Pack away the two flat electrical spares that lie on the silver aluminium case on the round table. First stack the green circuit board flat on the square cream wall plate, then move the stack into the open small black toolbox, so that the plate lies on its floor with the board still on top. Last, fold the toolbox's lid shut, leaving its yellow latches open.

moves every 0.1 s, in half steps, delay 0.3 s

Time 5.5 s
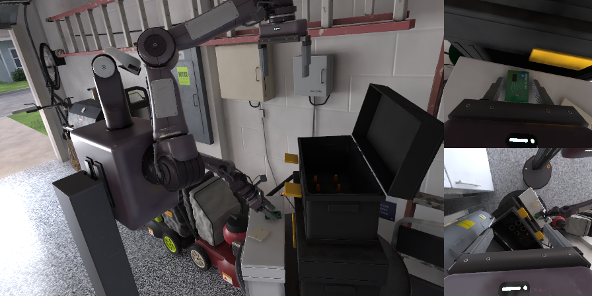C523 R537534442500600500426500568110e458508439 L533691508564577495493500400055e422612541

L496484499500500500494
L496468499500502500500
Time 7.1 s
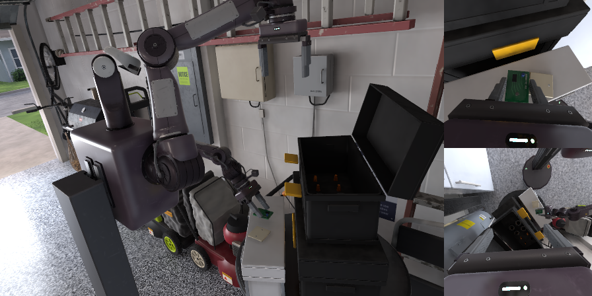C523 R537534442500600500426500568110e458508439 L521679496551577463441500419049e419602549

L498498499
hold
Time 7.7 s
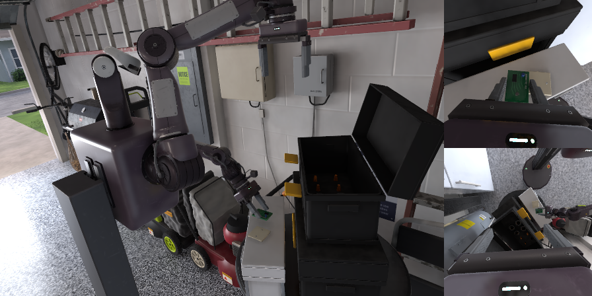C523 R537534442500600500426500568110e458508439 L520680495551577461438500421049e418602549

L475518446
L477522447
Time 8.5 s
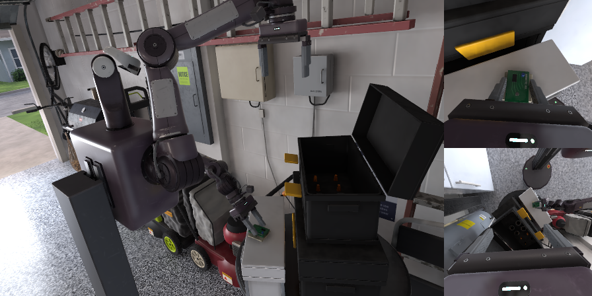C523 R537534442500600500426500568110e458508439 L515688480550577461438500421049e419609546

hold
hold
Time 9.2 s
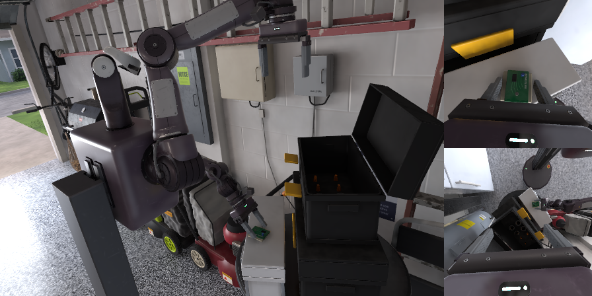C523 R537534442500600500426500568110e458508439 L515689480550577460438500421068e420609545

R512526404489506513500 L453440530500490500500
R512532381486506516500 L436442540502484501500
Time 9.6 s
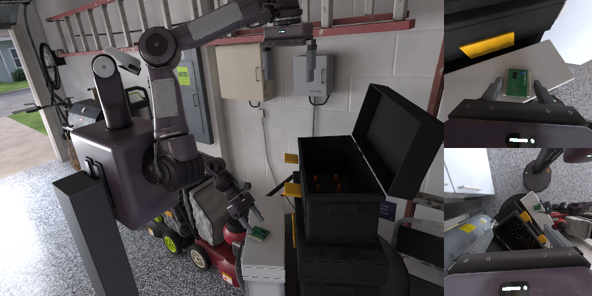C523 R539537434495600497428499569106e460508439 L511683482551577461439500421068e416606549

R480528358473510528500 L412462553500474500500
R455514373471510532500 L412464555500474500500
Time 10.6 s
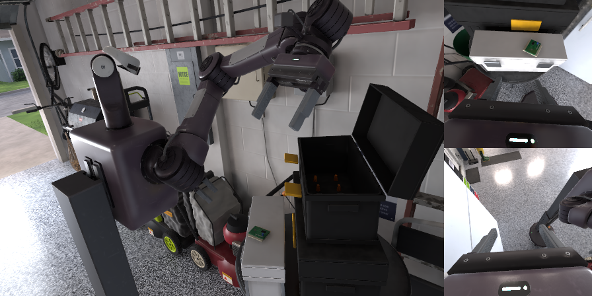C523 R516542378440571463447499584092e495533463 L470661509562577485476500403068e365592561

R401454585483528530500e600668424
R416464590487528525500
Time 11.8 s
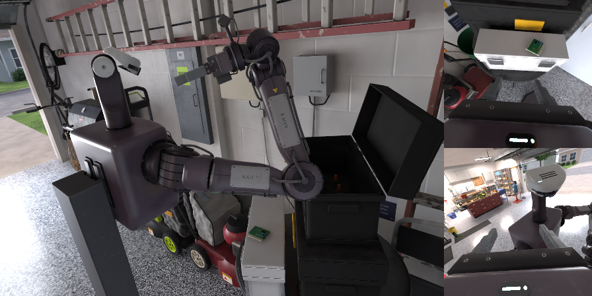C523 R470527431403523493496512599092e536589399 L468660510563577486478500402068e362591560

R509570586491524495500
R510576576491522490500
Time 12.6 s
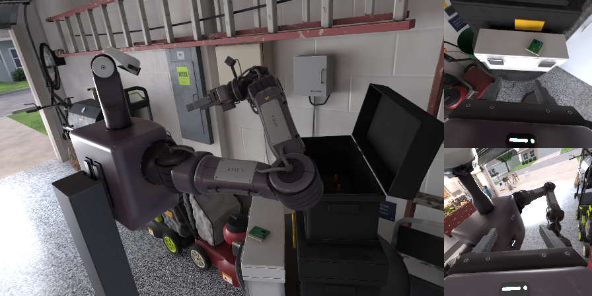C523 R472557470408532521530525592092e528573375 L468660510563577486478500402068e362591560

R541642534484508456500
R542642524482506455500e515476557
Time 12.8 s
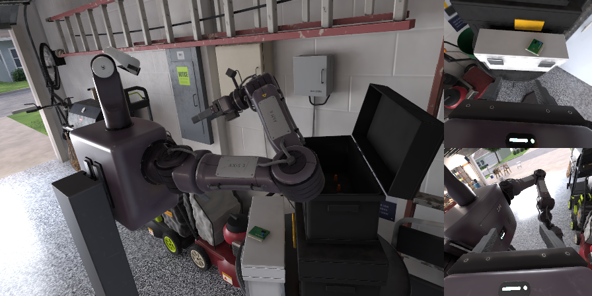C523 R475570476413542525538525589092e530571379 L468660510563577486478500402068e362591560

R545642517482504455500
R549640512485502454500
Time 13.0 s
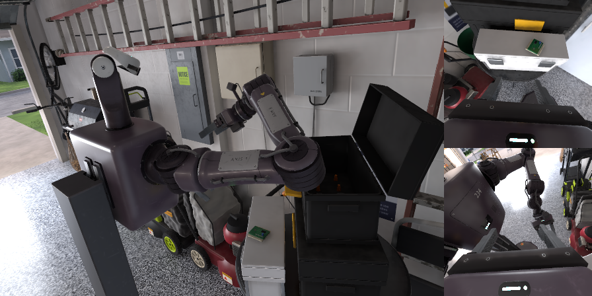C523 R480585481421556525545525586092e532568385 L468660510563577486478500402068e362591560

R550640508485502454500
R550640503484502456500e510502561
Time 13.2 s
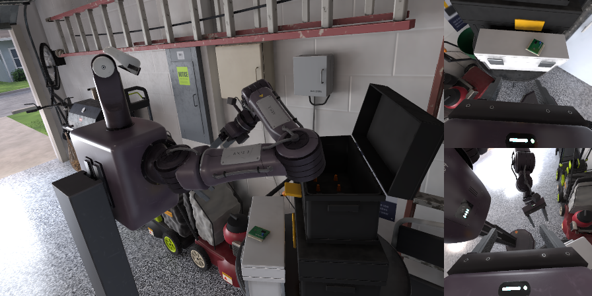C523 R485602484432570522551523583092e534566391 L468660510563577486478500402068e362591560

R550640497484500458500e510506561
R551638493485500458500e507514562
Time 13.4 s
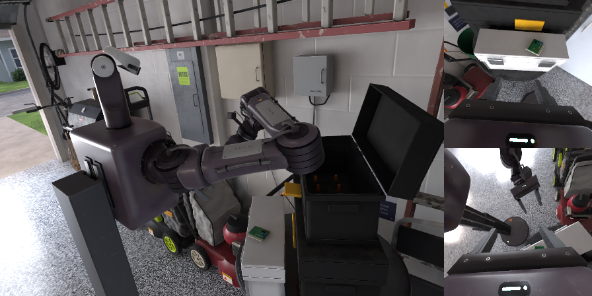C523 R490617485445581518555519582092e536565397 L468660510563577486478500402068e362591560

R551634489487502459500
R548624486490502462500
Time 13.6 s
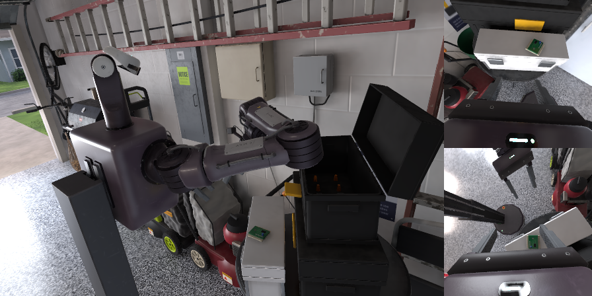C523 R496633486459590513557515581092e537566403 L468660510563577486478500402068e362591560

R542606484494502470500
R533580485496504477500
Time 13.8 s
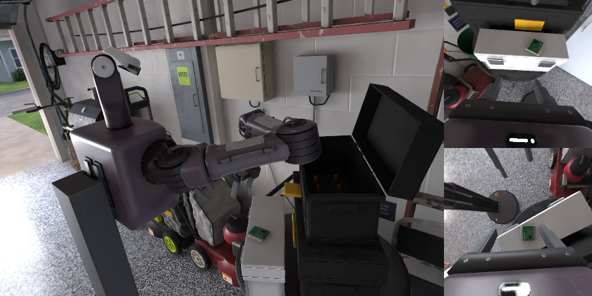C523 R502648485473596507559511580092e537567409 L468660510563577486478500402068e362591560

R521554489497502484500
R511530493499502491500
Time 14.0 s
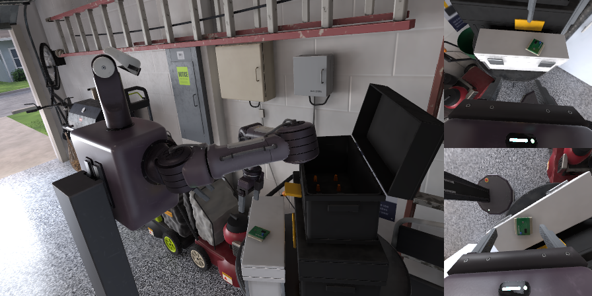C523 R508663483487599502560506580092e538571415 L468660510563577486478500402068e362592560

R503510497
R498500499501500498500
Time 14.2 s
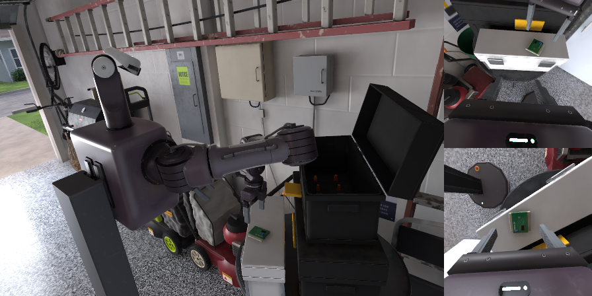C523 R512672482496600500561502579092e538574418 L468660510563577486478500402068e362592560

hold
hold
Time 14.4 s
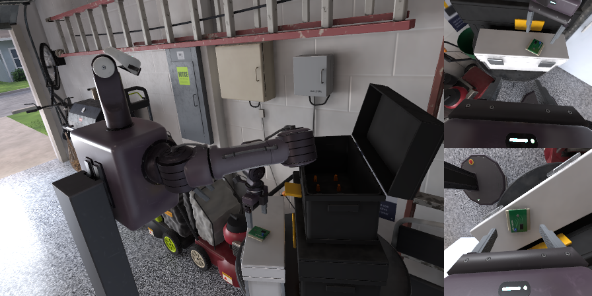C523 R513676481499600500562501579092e538575419 L468660510563577486478500402068e362592560

hold
hold
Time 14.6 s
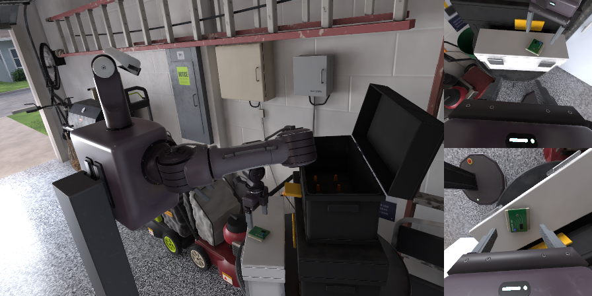C523 R513676481500600500562500579092e538575419 L468660510563577486478500402068e362592560

R497498497
hold
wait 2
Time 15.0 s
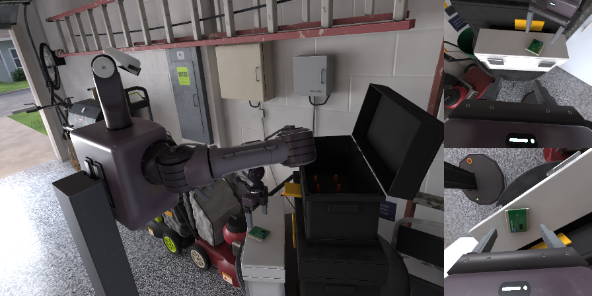C523 R513676481500600500562500579092e538575419 L468660510563577486478500402068e362592560

R499512497
R499526497
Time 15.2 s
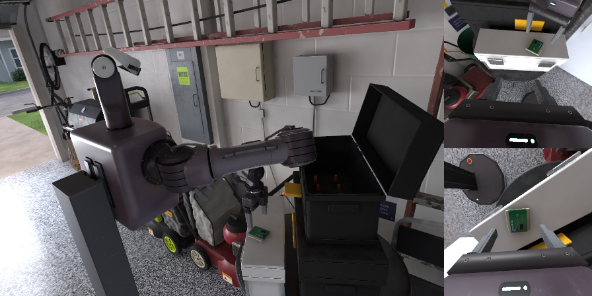C523 R513676481500600500562500579092e538575419 L468660510563577486478500402068e362592560

R501542498
R503550499
R499548497500498500500
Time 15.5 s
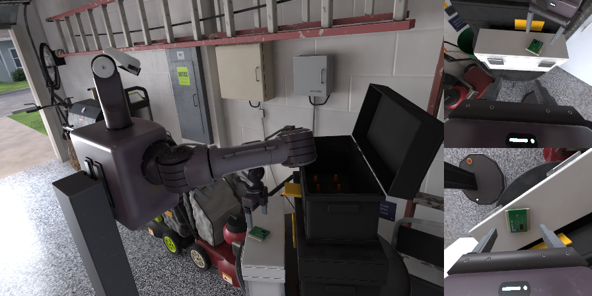C523 R513677481500600500562500579092e538576419 L468660510563577486478500402068e362592560

R499538497e499512515
R499528497 Le506494500
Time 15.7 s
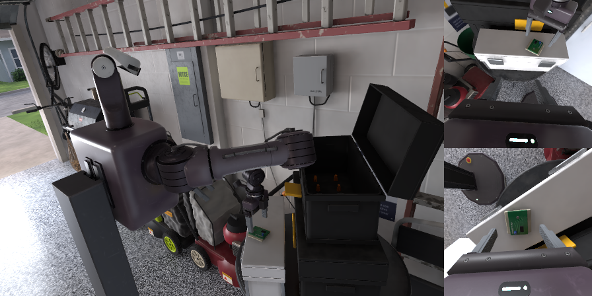C523 R513682481500600500562500579092e538578420 L468660510563577486478500402068e362592560

R499520497
hold
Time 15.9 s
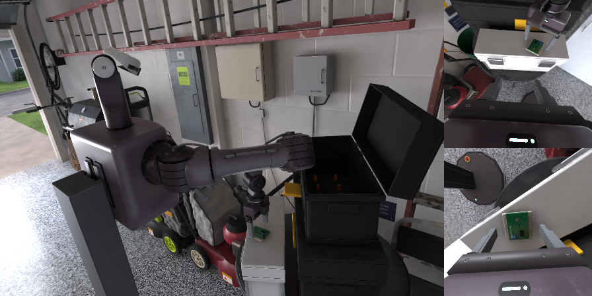C523 R513687481500600499561500579092e538581422 L468660510563577486478500402068e362592560

R499504497
hold
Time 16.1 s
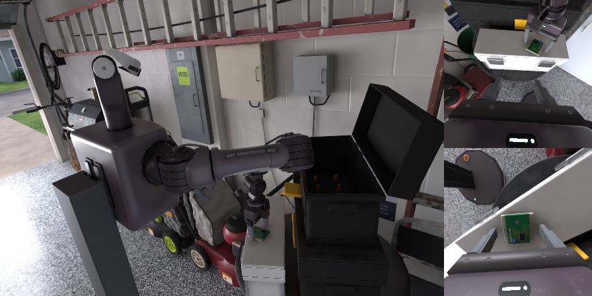C523 R514691481500600500561500579092e538581423 L468660510563577486478500402068e362591560

R499498497500500500472
hold
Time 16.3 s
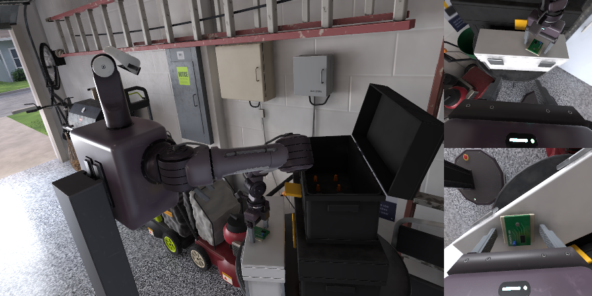C523 R514692481500600499561500579092e537582424 L468660510563577486478500402068e362591560

hold
hold
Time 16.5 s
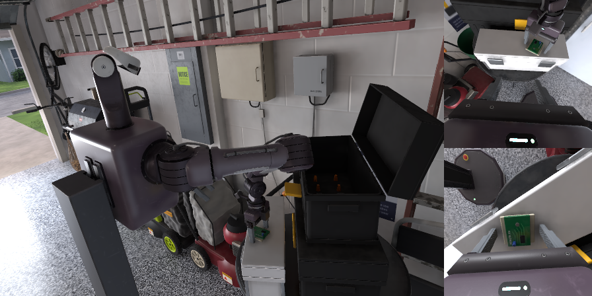C523 R514692481500600500561500579092e537582424 L468660510563577486478500402068e362591560

hold
hold
hold
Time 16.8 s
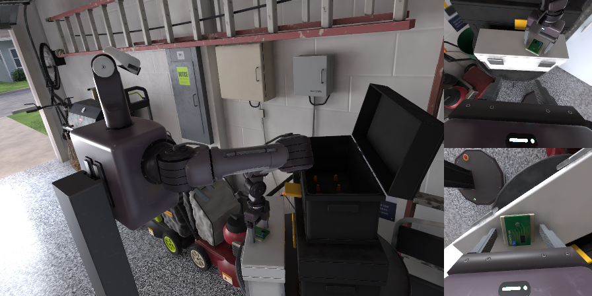C523 R514692481500600500561500579092e537582424 L468660510563577486478500402068e362591560

hold
R498490499
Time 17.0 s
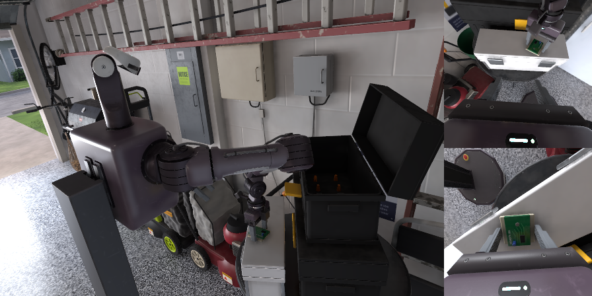C523 R514692481500600500561500579070e537582424 L468660510563577486478500402068e362591560

R497474501500500500494
R498452510500502500500
R498430523500506500500
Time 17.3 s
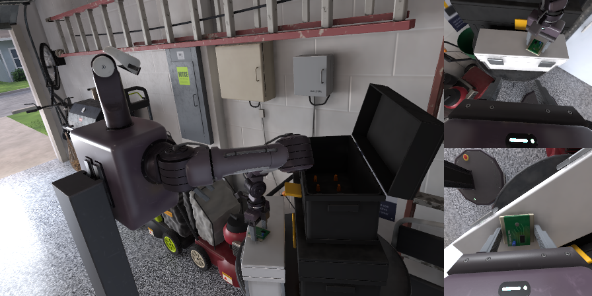C523 R514692481500600500561500579069e537582424 L468660510563577486478500402068e362591560

R498416535500510500500
R497408542500512500500
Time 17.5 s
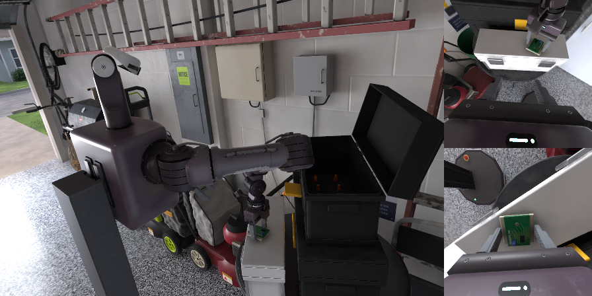C523 R514690481500600500561500579069e538581423 L468660510563577486478500402068e362591560

R498404546500512500500e492452527
R499404549500512500500e484434537
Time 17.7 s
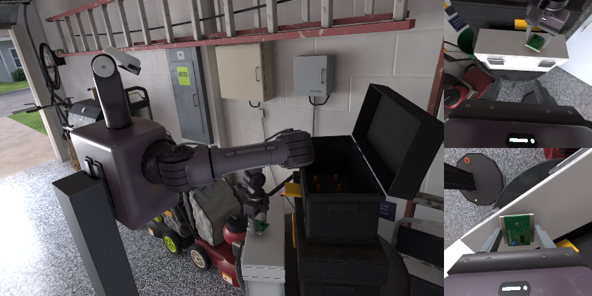C523 R514682483500600500563500578069e538578423 L468660510563577486478500402068e362591560

R504406548500514500500e477424539
R507406550500514500500e472424536
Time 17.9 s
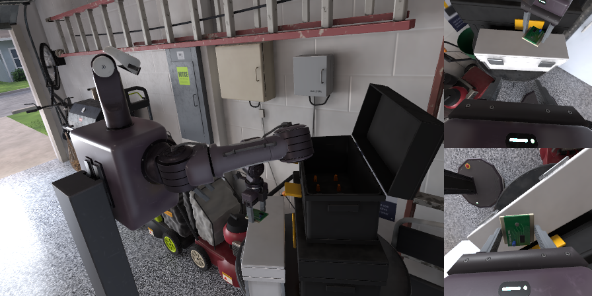C523 R514673488500600500566500575069e537573425 L468660510563577486478500402068e362591560

R514406548500516500500e469428533
R521408546500518500500e465430532
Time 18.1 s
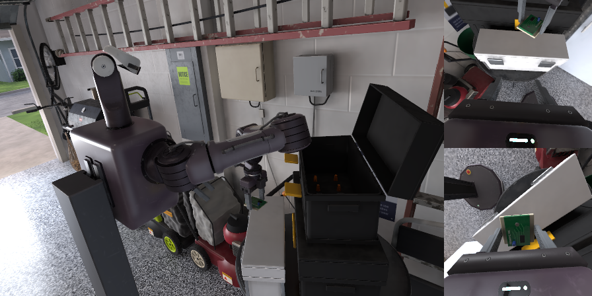C523 R514662494500600500570500572069e536566428 L468660510563577486478500402068e362591560

R534410542500518500500e465440526
R548414532500518500500e465446519
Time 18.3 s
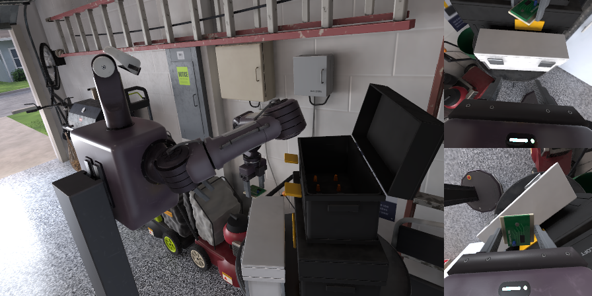C523 R515652499500600500574500568069e533558432 L468660510563577486478500402068e362591560

R562422516501522498500e473458509
R577432499501524498500e483470500
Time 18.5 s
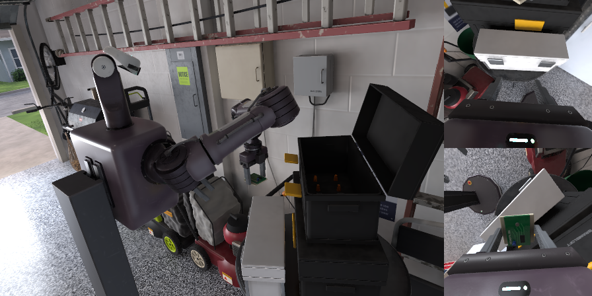C523 R517641505500600500578500562069e529550435 L468660510563577486478500402068e362591560

R586448476500524500500e486472491
R588460458500524500500e492480480
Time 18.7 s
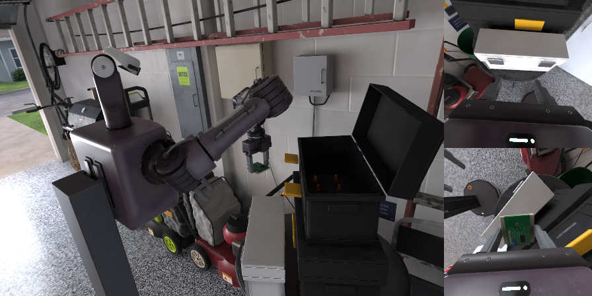C523 R522632509499600500582501557069e525543436 L468660510563577486478500402068e362591560

R586472444501526498500e504494472
R582482432500528500500e512502466
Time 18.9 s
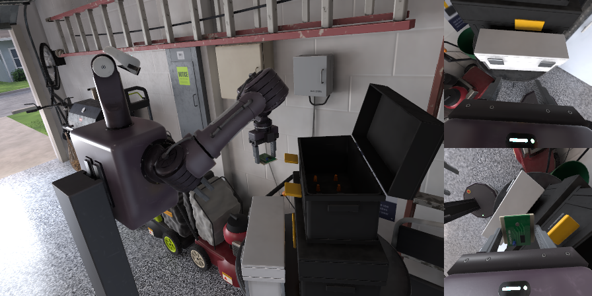C523 R530624510500600500587500549069e524540436 L468660510563577486478500402068e362591560

R576492426500528500500
R572496420501526498500
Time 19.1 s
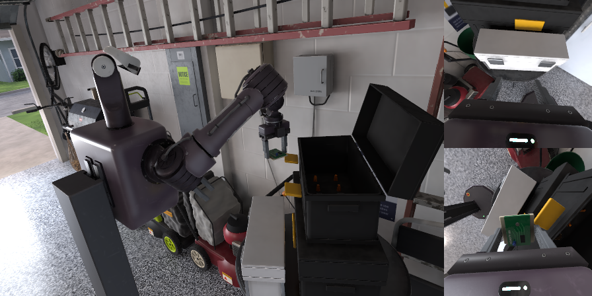C523 R540620506500600500592500540069e523537433 L468660510563577486478500402068e362591560

R567500416498526499500
R561502414498528499500
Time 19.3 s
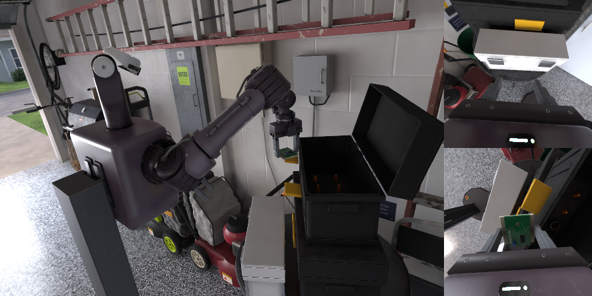C523 R550618499500600500595500530069e524537428 L468660510563577486478500402068e362591560

R556504412500528500500
R553504409500528500500
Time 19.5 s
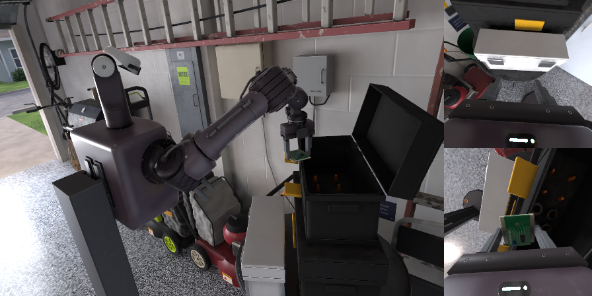C523 R558618490500600500598500520069e526538422 L468660510563577486478500402068e362591560

R550502410498528499500
R544502416499526497500e500508464
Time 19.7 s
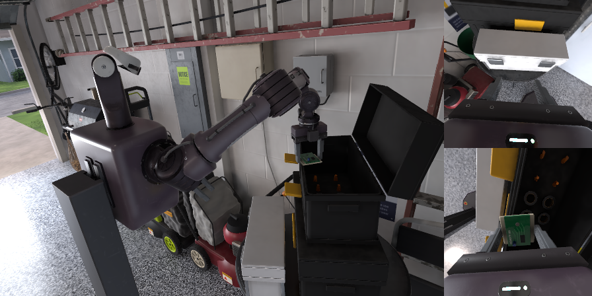C523 R565618481500600500600500510069e527539416 L468660510563577486478500402068e362591560

R532500431501520498500
R520498452500512500500
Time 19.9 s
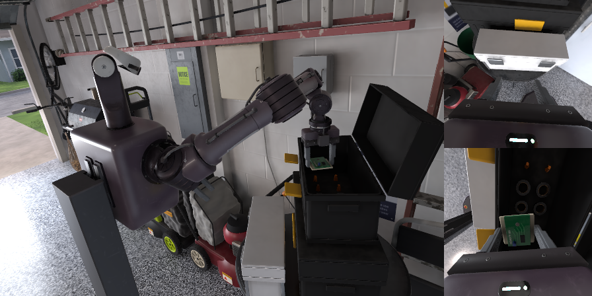C523 R572619471499600500600501499069e529541410 L468660510563577486478500402068e362591560

R510498474498508499500
R501498492
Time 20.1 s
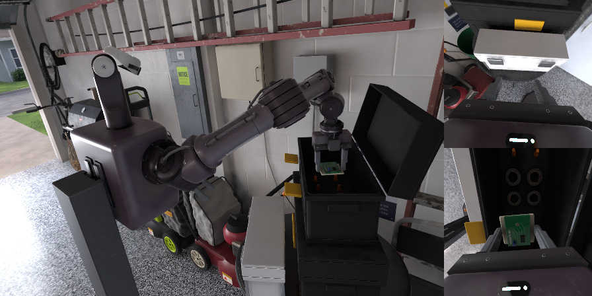C523 R577619461500600500599500489069e529542404 L468660510563577486478500402068e362591560

hold
hold
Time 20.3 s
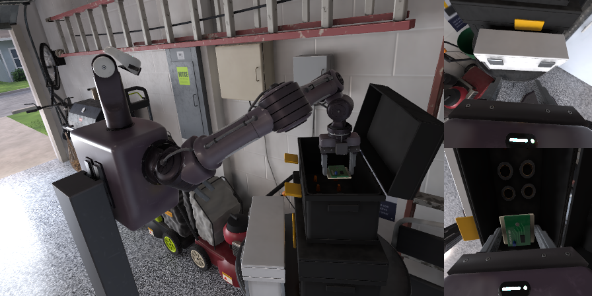C523 R580619455500600500599500484069e529543401 L468660510563577486478500402068e362591560

hold
hold
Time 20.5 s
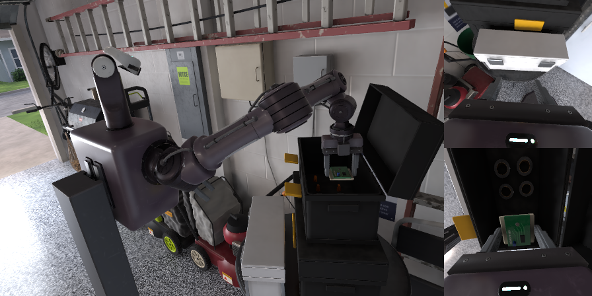C523 R581619454500600500598500482069e529543401 L468660510563577486478500402068e362591560

hold
R494496498
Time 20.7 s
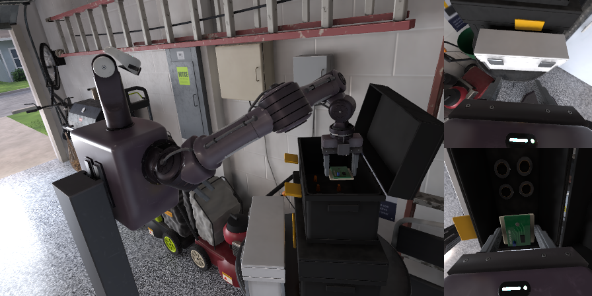C523 R581619455500600500598500482069e529543401 L468660510563577486478500402068e362591560

hold
hold
R496498499
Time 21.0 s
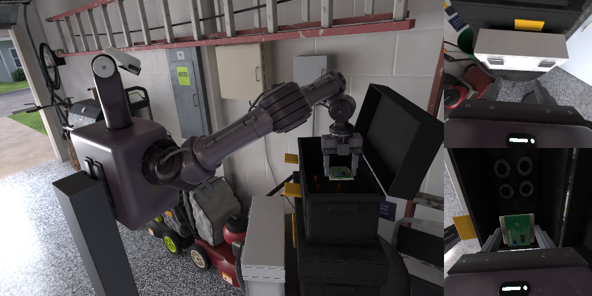C523 R580619454500600500598500482069e529543401 L468660510563577486478500402068e362591560

hold
R496500499
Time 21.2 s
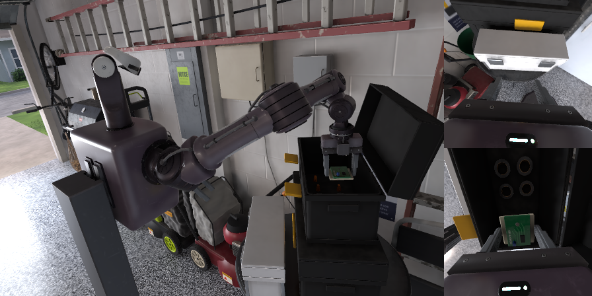C523 R580619454500600500598500482069e529543401 L468660510563577486478500402068e362591560

R496512500
R496528500
R496552500
R494572500
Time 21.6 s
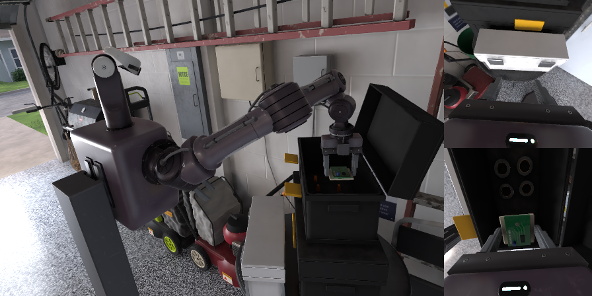C523 R580619454500600500598500482069e529543401 L468660510563577486478500402068e362591560

R496584500
R496588500e521550501
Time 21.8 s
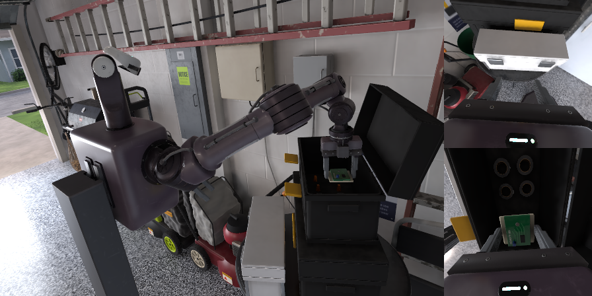C523 R580622454500600499598500482069e529545401 L468660510563577486478500402068e362591560

R496590499e522560499
R497590497e518558502
